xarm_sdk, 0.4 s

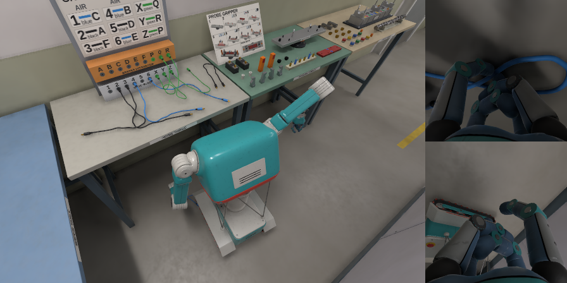R 163 -588 509, -28 0 -96, -94 18 27, 0, tips 0 18 95, 15 0 123, 0 -16 66, -15 0 123. L 291 300 9, -2 -15 -99, 8 98 -15, 0, tips 0 -18 95, 13 0 120, 0 16 67, -3 0 118. Base. Camera -424 404 1597, 55 -29 -78, -45 -89 1
right.set_servo_cartesian([162.8, -587.7, 508.9, 164.1, -3.2, -100.1])
right.set_gripper_position(0)
right.move_thumb(0.0, 18.1, 95.5)
right.move_index(15.4, 0.0, 123.0)
right.move_middle(0.0, -16.3, 66.5)
right.move_ring(-15.4, 0.0, 123.0)
left.set_servo_cartesian([291.1, 299.8, 9.2, -171.2, -0.6, 175.1])
left.set_gripper_position(0)
left.move_thumb(0.0, -18.1, 95.3)
left.move_index(12.8, 0.0, 120.0)
left.move_middle(0.0, 16.0, 66.8)
left.move_ring(-3.3, 0.0, 117.9)
base.move(0.0, 0.0, 0.0)

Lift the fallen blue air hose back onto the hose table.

right.set_servo_cartesian([162.7, -587.6, 509.1, 164.1, -3.2, -100.1])
right.move_thumb(0.0, 23.4, 84.5)
right.move_index(15.3, 0.0, 123.0)
right.move_middle(0.0, -16.0, 75.4)
right.move_ring(-15.3, 0.0, 123.0)
left.set_servo_cartesian([294.2, 301.1, 18.7, -171.2, 0.0, 175.0])
left.move_thumb(0.0, -23.8, 84.8)
left.move_index(-1.5, 0.0, 112.3)
left.move_middle(0.0, 16.6, 75.9)
left.move_ring(9.2, 0.0, 108.5)
